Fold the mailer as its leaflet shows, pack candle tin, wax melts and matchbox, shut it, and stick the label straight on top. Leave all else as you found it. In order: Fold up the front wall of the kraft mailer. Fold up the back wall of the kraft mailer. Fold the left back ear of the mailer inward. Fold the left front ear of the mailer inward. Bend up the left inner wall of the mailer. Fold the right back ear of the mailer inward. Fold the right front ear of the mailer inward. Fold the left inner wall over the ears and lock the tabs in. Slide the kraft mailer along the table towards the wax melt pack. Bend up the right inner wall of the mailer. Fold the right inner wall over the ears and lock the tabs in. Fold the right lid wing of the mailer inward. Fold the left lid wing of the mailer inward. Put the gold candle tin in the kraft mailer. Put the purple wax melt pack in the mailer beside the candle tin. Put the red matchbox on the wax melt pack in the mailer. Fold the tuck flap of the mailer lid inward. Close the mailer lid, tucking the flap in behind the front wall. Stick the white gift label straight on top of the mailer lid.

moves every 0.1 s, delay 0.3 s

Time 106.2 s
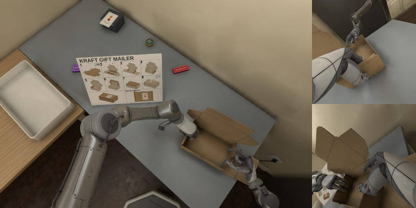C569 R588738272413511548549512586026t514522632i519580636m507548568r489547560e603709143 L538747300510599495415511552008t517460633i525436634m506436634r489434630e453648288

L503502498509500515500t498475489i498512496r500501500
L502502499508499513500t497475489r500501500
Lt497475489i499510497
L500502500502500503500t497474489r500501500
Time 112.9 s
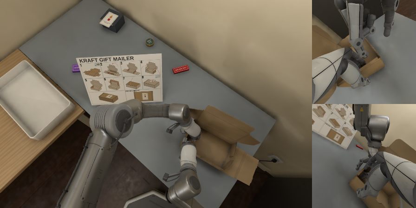C569 R531729280505597525519474595046t512508633i516593635m507547581r489543571e575715177 L538746300488599507415486551032t515473634i525425635m506425635r489425631e465635288

R521496482t499492501i500508501e520499484 Lm500504500r500505500
R522497483 Lt501496500i500505500m500504500r500505500
R523497485500500501500 L496499501t501497500m500504500r500505500
R523496488500501502500 L490500503500499500500t500497500i500504500m500504500r500504500
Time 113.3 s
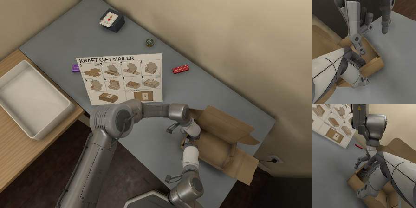C569 R533729278505597525519475595049t511506633i516595635m507547581r489543571e578715174 L538746300488599507415486551030t515472634i525426635m506426635r489426631e465635288

R525495494499502505500 L485500505t500497500i500504500m500504500
R527496501499504509500 L482499505500499500500t500497500r500501500
R529496509499505512500e515493498 L480499507500498500500t500499500i499500500m501500500
R528496513499506514500 L479499507t500494498i499502499m500501499r500501500
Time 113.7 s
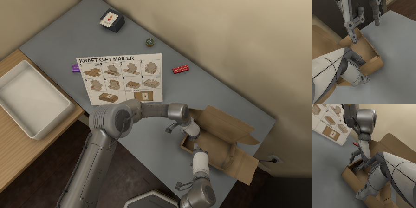C569 R543727271503597525520474595059t510499634i516602636m507547581r489543571e585715167 L537746301488599507415486551018t516466634i525431635m506432635r489433631e464635288

R527495516499506514500 L478499508500498500500t501487496i499506498m500504499r500502499
R526495516498506514500 L477499508t501485495i499508498m500505499r500503499
R527496516499506514500 L477500508500498500500t500489496e487500502
R527498514499506514500 L478499507t500490496m500504498
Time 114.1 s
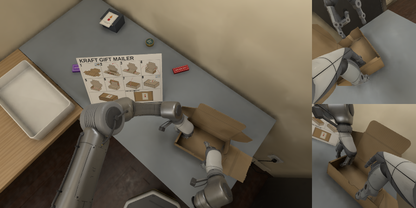C569 R554726274490597524529480594059t510499634i516602636m507547581r489543571e591713165 L529746304488599507414486549013t516463634i524434635m507434635r489434632e457634290

R527502510499505512500 L480499506500498500500t500491497
R526507505499504509500 L481500506t500492498
R524512498500503505500 L484499505t500493498i500504499m500503499
R521515493 L487499504500499501500t500494498
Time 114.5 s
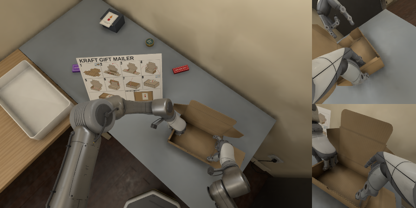C569 R565725281472593523540490591059t510499634i516602636m507547581r489543571e594710167 L520746307488599507413486547006t517458632i524436634m507436635r489436631e450632291

R518516491 L492499501t499495498r500501500
R517515491500500500500 Lt499496499i500503499
R511510494 Lt499497499m499502499
Lt499497500i500502500m499501500
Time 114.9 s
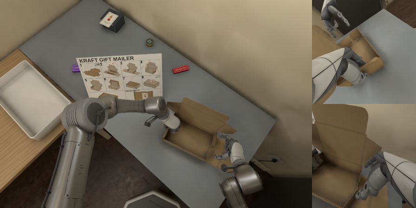C569 R574729282464591523544495589059t510499634i516602636m507547581r489543571e597709163 L513746310488599506412486545006t517458633i524436635m507436635r489436631e445632291

Lt499497499i500501500
Lt499497499m500501500
R499499499 Lt499498500
L500500500t499500500i500501500
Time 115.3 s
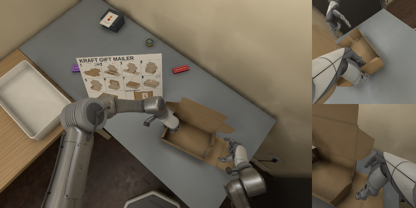C569 R579734280464591523544495589059t510499634i516602636m507547581r489543571e599709159 L512746310487599506412486545007t517460633i525437635m506436635r489436631e444632291

R498505499 Lt499500500
R495516500 Lt499501500i500499500
R491524502
R489525503500501500500e488508502
R487520504 Lt500501500
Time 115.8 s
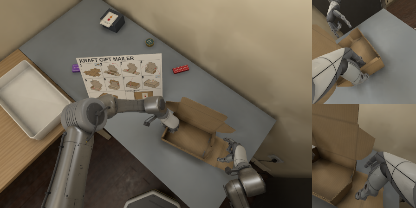C569 R579734280464591523544495589059t510499634i516602636m507547581r489543571e598710159 L513746310487599506412486545008t517461634i525437635m506436635r489437631e445632291

R484513506
R482506508
R481502509 Lt500498500i500501500
R480500509 Lt500497499
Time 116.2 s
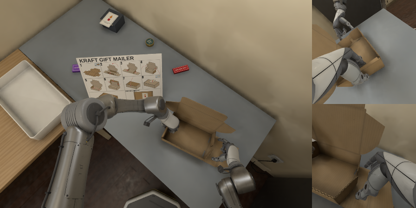C569 R575744281464591523545495589059t510499634i516602636m507547581r489543571e593713160 L513746310487599506412486545009t517462634i525436635m506436635r489437631e445632291

R480499509 Lt500496499
R480499509t500503500i500498500m500500499 Lt500497499
R480498509t500508501i501493501m500500497r500501498 Lt500498500
R480498509t500511501i501490501m500500496r500500497 Lt500499500
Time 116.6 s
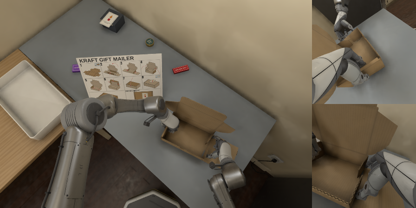C569 R566746285465591523545495589059t510499634i516602636m507547581r489543571e588715164 L512746310487599506412486545009t516462634i525436635m506437635r489437631e445632291

R481499509t500506500i501494500r500500497 Li500499500
R483500508t499500500i501500500m500500497r500500497 Lt500501500m500498500r500498500
R485499507t499496499i500505499m500500497r500500497
R490499504t499495500i500506500m500500497r500501497 Lt500501500
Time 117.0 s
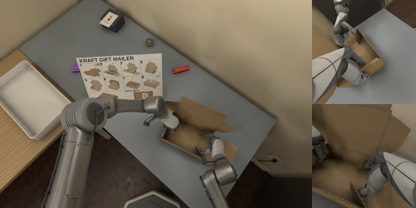C569 R558746290465591523545495589046t512508635i516593637m507547577r489543569e582716168 L512746310487599506412486545010t516463634i525436635m506437635r489437631e445632291

R495499501t499495499i500505499r500501499 Lm500500501
R503499497i500504500m500500501r500501501
R511499493t499497500m500500502r500500502
R519499490m500500503r500499503e515497491 Lt499504500i500496501m500496500r500496500
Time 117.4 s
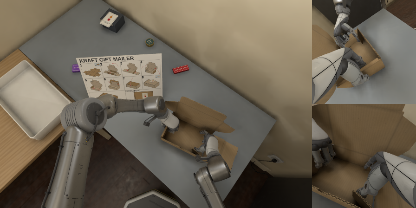C569 R553746292465591523545495589051t511505635i516597636m507547574r489544565e577716172 L512746310487599506412486545013t516464634i525436635m506435635r489435631e445632291

R523499487i500502500e519496489 Lt499507500i500492501m500492500r500492500
R525499486t500498499m500500502r500500502 Lt498510500i500489500m500489500r500489500
R525499486t500503500i500497500 Lt498510500i500490500m500490500r500490500
R526498486t500508500i500492500m500500497r500501497
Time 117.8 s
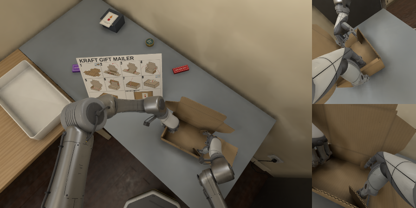C569 R558746290465591523545495589055t511502635i516600636m507547576r489544568e580716170 L512746310487599506412486545016t516466634i525433635m506433636r489433631e445632291

R526496485t500506500i500494500
R529492484501499500500t501517499i501484499 L500490499t500501500
R534488482502496499500t500497499i500503499m500500506r500499505 L500474498
R534486483503489497500t500498499i500503499 L500460499t500501500i500498500m500498500r500498500
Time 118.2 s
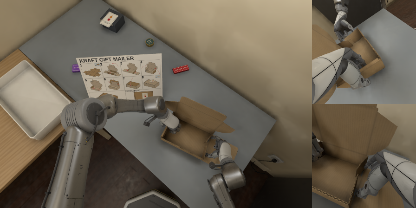C569 R568745284465591523545495589048t511507634i516595636m507547575r489544567e587715164 L512746310487599506412486545038t514477634i525422636m506422636r489421631e445632291

R526488486506480495500t500497495i499503495 L499456498t499505500i500494500m500494500r500495500e492472500
R518492490508473493500t502506492i500494492 L502456495501500498500t499508500i500491500m500491500r500491500
R514495492509470492500t503509490i500491490 L506456488503499496500t498510500i500490500m500490500r500490500
R512495493510470492500t501504495i500496495 L518468478508497491500t498510500i500490500m500490500r500490500
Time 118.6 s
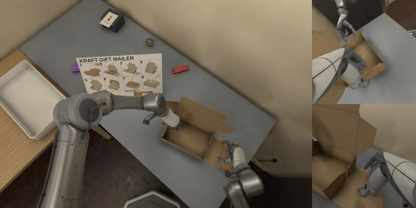C569 R581741278465591522535491593045t512509633i517594635m507547580r489544571e599710156 L513735310487599506412486545041t514478634i525421636m506421636r489420631e443624291

R512495492510470493500t501503496i500496496 L533488467514496485500r500493500
R513495492509470493500 L537511465514496483500
R515495493508472493500t500503500i500498500 L529528475511497487500
R514495494508473492500t500507502i501492499m500500497r500500498 L518541487507498491500
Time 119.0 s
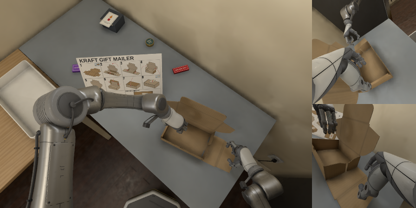C569 R587739275466592520493476597032t514517624i517584626m507547580r489544571e619693153 L518720305496599515410490541065t512489634i525408636m506408636r488408631e437612290

R511495494508472492500t500499500i500500499m500499500r500500501 L509550496
R509495493509469492500t500501500i500498498r500500501 L503551501
R509498493509468493500t500498498i499504500m500500501 L500543503
R507507494508472494500t500499499 L500534502
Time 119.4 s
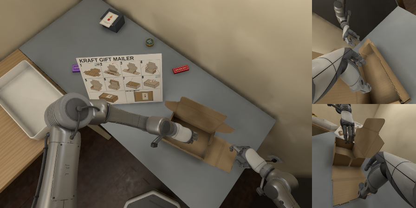C569 R593739272469593519458469585027t515520624i517580624m507547580r489544571e633670160 L530729297510595528407499537069t512491634i525407636m506406636r488406631e436625291

R503520496505482496500 L499525502
R500525498502491498500i500501500 L499519502
R499516499 L498516502
L498514502
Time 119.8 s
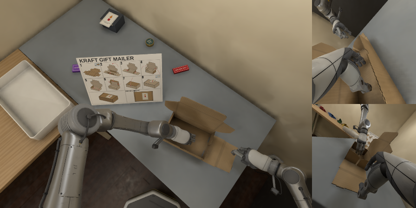C569 R597739270471594519425465556028t515520622i517581623m507547580r489544572e630674166 L531747298511595528407500537069t512492634i525407636m506406636r488406631e436644289

L498514502
hold
hold
Li502498501
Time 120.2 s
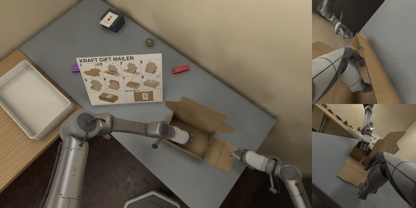C569 R597745269471594519420465549029t515519622i516582623m507547580r489544572e626678169 L531751298513595528407502538068t512492634i524407635m506406636r488406631e435651288

Li502498501
Lt500500499i502498501
R500500501
Li502497501
hold
Li502497501
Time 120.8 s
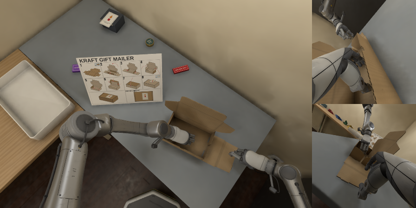C569 R597745269471594518420466549029t515519622i516582623m507547580r489544572e626678170 L531752298515595527408504538068t512492634i524408635m506406636r488406631e433653287

hold
R500500501 Li503497501
R498509501
R496519502500501500500 Li502496501
R496522501 Li502496501
R498516501 L499513500
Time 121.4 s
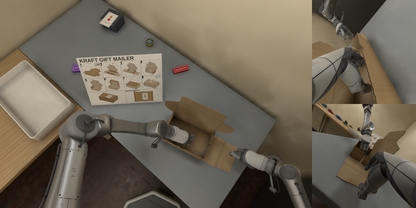C569 R597745270471594518420466549029t515519622i516582623m507547580r489544572e626678170 L531752298515595527408504538068t512492633i525407635m506406636r488406631e433653287

R496509503 L501513499
R491504505 L502513499
R489502506e499501507 L502513499i502495501
R490502505 Li502493501
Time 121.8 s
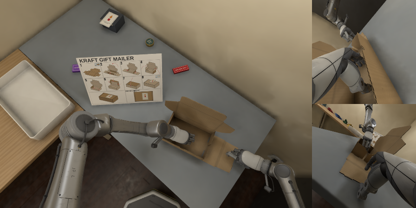C569 R596752270471594518421465550029t515519622i516582623m507547580r489544572e623682171 L531752299515595527408504538069t512492633i525407635m506406636r488406631e433653287

R494502504 Li502491501
Rt501504501
R496500503501500502500 Li503489500
R497497502502500504500t501506501 Li503487500
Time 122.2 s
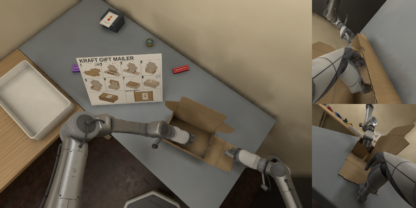C569 R593753272472594518420466551032t514516622i516582623m507547580r489544572e623682173 L532751298515595527408504538067t512492633i524411636m506406636r488406631e434653287

R497493502504499506500t501507500 Li503487499
R498491502505499507500t502509500 Li503486499
R498488502505500507500t502511499 Li503485499
R497487502504500507500t502512499
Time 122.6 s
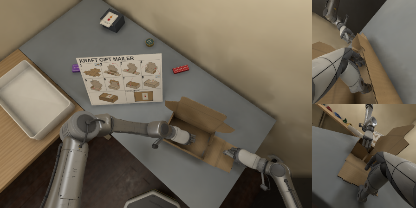C569 R593752272471594519421465551034t514514623i516582623m507547580r489544572e623682173 L532751298515595527408504538067t512492633i525411636m506406636r488406631e434653287

R495486503503499505500t502514498 Li503484500
R492486504t503514498 Li503484499
R490486505t503515498 Li503483499
R488486506t503515498 Li503482499
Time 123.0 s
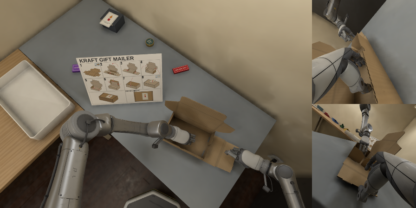C569 R593748272463590524424456548035t514514623i516582623m507547580r489544572e622684170 L532751298515595527408504538067t512492633i525410635m506406636r488406631e434652287

R487487507t503515498 Li503482499
R485489507t503515499 Li503481499
R484491507500500502500e500497505
R485493506t501507501e500497505 Li503480499
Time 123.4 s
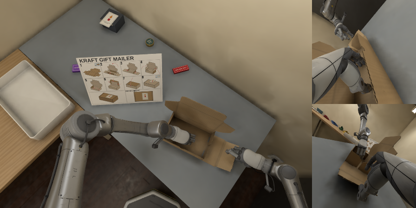C569 R591742273462589525425454547032t514516622i516582623m507547580r489544572e624682170 L532751298515595527408504538067t512492633i525410635m506406636r488406631e434652287

R497498502500500500500t499496502
R510504495499500498500t498490501
R518510491497500496500t498490501 L500512498i504491498
R518512491496500495500 L497511500t500496501i501498500m500501500
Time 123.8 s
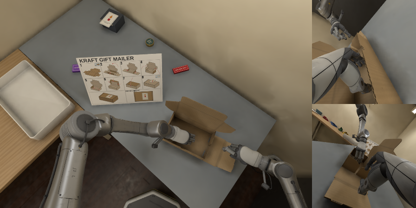C569 R586738275461589524425454547018t517531621i516582623m507547580r489544572e624680171 L531752299515595527408504538069t512492633i525406636m506406636r488406631e434652287

R517514491496500494500 L496511500t500490500i500507501m500503499
R517515491496500494500 Lt501484500i500512502m500504499
R512511494497500495500t500499500 Lt501484499i500514502m500504499
Lt501486499m500502500
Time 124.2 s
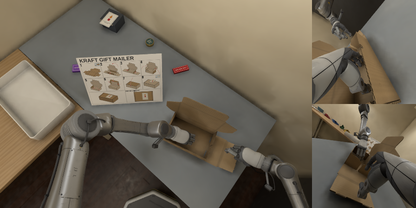C569 R591741273465591522423459549028t515521622i516582623m507547580r489544572e626679170 L532752299514595528407503537076t512492633i525392634m506406636r488406631e434652287

Lt500489499
Lt500496500i500512502m500498501
Lt499499501i500511502
R500500500 Lt499500500i500510501m500497500
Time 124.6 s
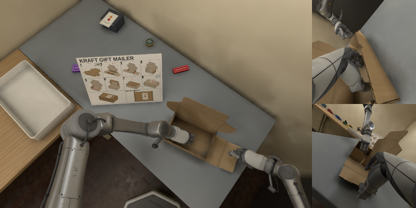C569 R597746270471594518420466550029t515519622i516582623m507547580r489544572e626678170 L531752299513595528407502538069t513486634i524392634m506411635r488406631e435651288

R500503500 Lt499502500i501509501
R501509501501500501500 Lt499502500i501508501
R501515502501500502500 Lt499503500m500499500
R501517502501500502500 Li501507501
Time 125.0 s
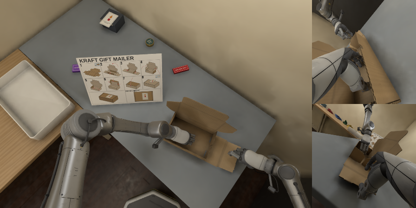C569 R597746270471594518420466550029t515519622i516582623m507547580r489544572e626678170 L532752299513595528407502538070t512487634i524393634m506408635r488406631e435651288

R498514504501500502500
R491507506e494504509
R484501508e497500509 Li501506502
R482495509
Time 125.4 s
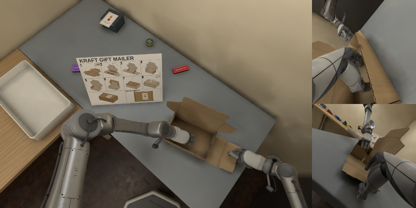C569 R597751271468593519421463549029t515519622i516582623m507547580r489544572e623682171 L532752299513595528407502538071t512487633i524393634m506407635r488406631e435651288

R483491509 Lt499503501
R486486508
R487479507 Lt499503500i501507501
R486471507 Lt499501500i501508501
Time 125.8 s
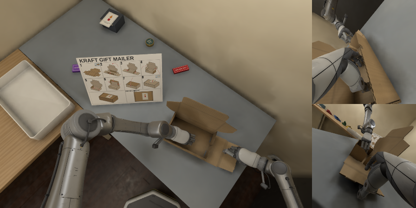C569 R592752273468593520422462549029t515519622i516582623m507547580r489544572e622682174 L532752299514595528408502538071t512487633i524393634m506407635r488406631e435651288

R482466509t500502500 Lt499499500i501509501m500501500
R478464511e507485507 Li501508502
R473466514t501503500e505484512 Lt499501500i501508502
R468470516 Lm500499500
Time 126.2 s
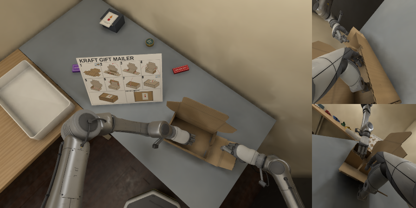C569 R586742277468593520422463549031t514518622i516582623m507547580r489544572e624680174 L532752299513595528407502538071t512487634i524393634m506407635r488406631e435651288

R466475518 Lt499502500i501507501
R465482518 Lt499503500
R475489513
R501499499
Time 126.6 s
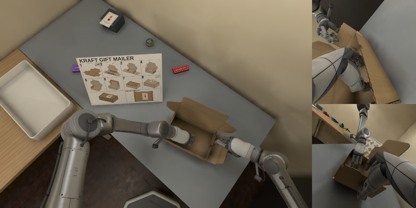C569 R575729282468593519421463549030t514519622i516582623m507547580r489544572e626673178 L532752299513595528407502538071t512487634i524393634m506408635r488406631e435651288

R526507486501500500500
R537513480t500502499e508502480
R537515481 Li501507502
R537515481 Lt499504501
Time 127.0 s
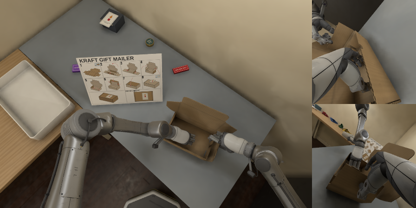C569 R568725286468593519421463549029t515519622i516582623m507547580r489544572e625672183 L532752299513595528407502538071t512487633i524392634m506407635r488406631e435651288

R536510481t500499500
R534498483 Lt499502500i501507501
R526490487 Lt499500500i501509501m500501500
R513491493 Lt500498500
